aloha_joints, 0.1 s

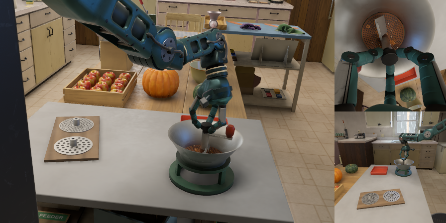R joints 16 50 41 -27 -101 -72, 590 -171 980, 11 16 -98, 59 78 20, 28, tips 0 -24 152, 18 11 152, -19 11 152. Torso joints 809. Base. Camera -359 -354 1430, 87 28 -40, 33 -94 5
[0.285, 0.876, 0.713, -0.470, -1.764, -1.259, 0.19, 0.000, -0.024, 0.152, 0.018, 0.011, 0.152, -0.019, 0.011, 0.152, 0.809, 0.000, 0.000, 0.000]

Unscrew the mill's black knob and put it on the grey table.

[0.277, 0.783, 0.901, -0.496, -1.574, -1.795, 0.09, 0.000, -0.005, 0.143, -0.005, -0.004, 0.137, 0.004, -0.003, 0.139, 0.809, 0.000, 0.000, 0.000]
